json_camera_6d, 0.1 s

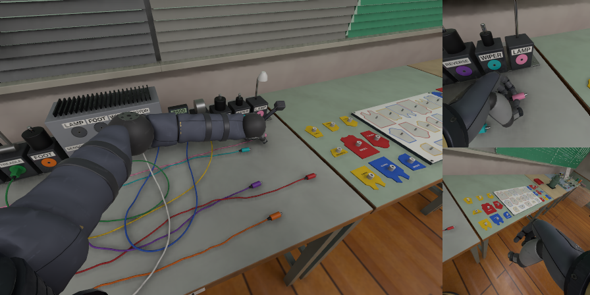R 488 54 245, -20 60 77, 64 -51 57, 13, tips 15 27 125, 15 67 126, 7 43 74, -10 40 66, -22 39 60. L 154 -35 765, 50 49 71, 41 59 -69, 2, tips 17 -34 106, 18 -58 108, 7 -44 64, -10 -41 57, -21 -41 52. Base. Head 20 43. Camera 1296, 0 -74 -68
{"right": {"position": [0.488, 0.054, 0.245], "rotation": [-0.738, -0.611, 0.285, 0.644, -0.513, 0.567], "gripper": 0.013, "thumb": [0.015, 0.027, 0.125], "index": [0.015, 0.067, 0.126], "middle": [0.007, 0.043, 0.074], "ring": [-0.010, 0.040, 0.066], "little": [-0.022, 0.039, 0.060]}, "left": {"position": [0.154, -0.035, 0.765], "rotation": [0.764, -0.638, -0.096, 0.408, 0.593, -0.694], "gripper": 0.002, "thumb": [0.017, -0.034, 0.106], "index": [0.018, -0.058, 0.108], "middle": [0.007, -0.044, 0.064], "ring": [-0.010, -0.041, 0.057], "little": [-0.021, -0.041, 0.052]}, "base": [0.000, 0.000, 0.000], "head": [0.349, 0.742]}

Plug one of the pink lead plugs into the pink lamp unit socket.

{"right": {"position": [0.488, 0.054, 0.245], "rotation": [-0.738, -0.611, 0.285, 0.644, -0.514, 0.567], "gripper": 0.013, "thumb": [0.015, 0.028, 0.124], "index": [0.015, 0.066, 0.125], "middle": [0.007, 0.043, 0.074], "ring": [-0.010, 0.040, 0.066], "little": [-0.021, 0.039, 0.060]}, "left": {"position": [0.156, -0.045, 0.757], "rotation": [0.668, -0.743, -0.051, 0.493, 0.492, -0.717], "gripper": 0.000, "thumb": [0.019, -0.043, 0.102], "index": [0.020, -0.048, 0.103], "middle": [0.007, -0.045, 0.062], "ring": [-0.011, -0.042, 0.056], "little": [-0.021, -0.042, 0.051]}, "base": [0.000, 0.000, 0.001], "head": [0.349, 0.742]}
